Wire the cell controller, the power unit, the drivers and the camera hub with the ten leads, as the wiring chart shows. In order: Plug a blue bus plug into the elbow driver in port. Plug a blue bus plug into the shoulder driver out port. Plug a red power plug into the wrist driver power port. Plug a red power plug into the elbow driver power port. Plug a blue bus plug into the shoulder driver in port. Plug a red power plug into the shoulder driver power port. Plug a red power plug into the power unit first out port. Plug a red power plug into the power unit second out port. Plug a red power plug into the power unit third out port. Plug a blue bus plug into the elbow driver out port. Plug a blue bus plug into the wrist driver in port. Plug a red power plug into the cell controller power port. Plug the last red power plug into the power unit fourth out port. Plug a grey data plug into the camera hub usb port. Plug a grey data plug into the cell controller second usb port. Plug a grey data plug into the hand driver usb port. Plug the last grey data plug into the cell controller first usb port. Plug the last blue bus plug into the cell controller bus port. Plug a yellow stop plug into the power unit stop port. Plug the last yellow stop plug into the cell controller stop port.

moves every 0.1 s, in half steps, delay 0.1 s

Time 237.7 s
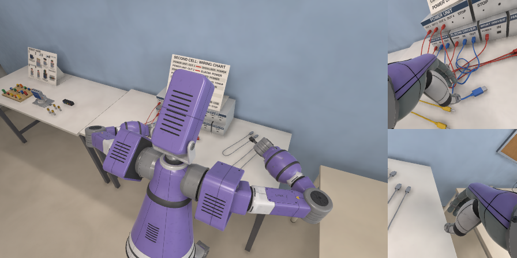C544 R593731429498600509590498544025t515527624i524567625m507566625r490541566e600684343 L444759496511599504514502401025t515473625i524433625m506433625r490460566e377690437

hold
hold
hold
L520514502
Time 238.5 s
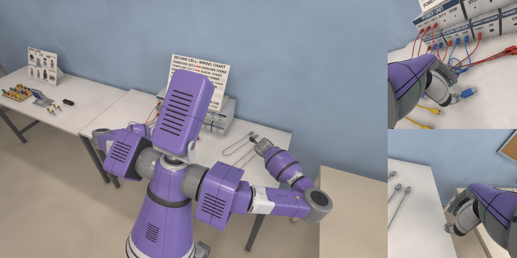C544 R594731429498600509590498544025t515527624i524567625m507566625r490541566e600684343 L452768497511599503513502401025t515473625i524433625m506433625r490460566e383700440

L515560502
L507538500
hold
L500502500i500499501
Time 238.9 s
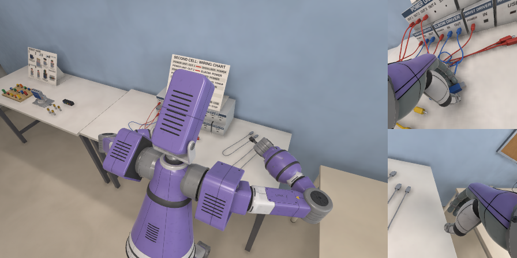C544 R594731429498600509590498544025t515527624i524567625m507566625r490541566e600684343 L454776497511599503513502401024t515473625i524434625m506433625r490460566e387705440

hold
hold
Lt500494500i500505500m500505501
Li500507500m500510501
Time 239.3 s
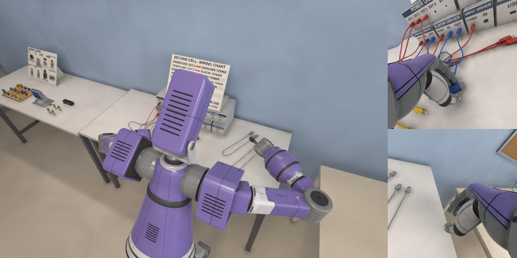C544 R594731429498600509590498544025t515527624i524567625m507566625r490541566e600684343 L454776497511599503513502401023t515473625i524434626m506434625r490460566e387705440

Lm500505500
Lt500495500i500506500m500506500
Lt500496499i499503499m500503499
Lt501487496i499507497m499507497r500500498
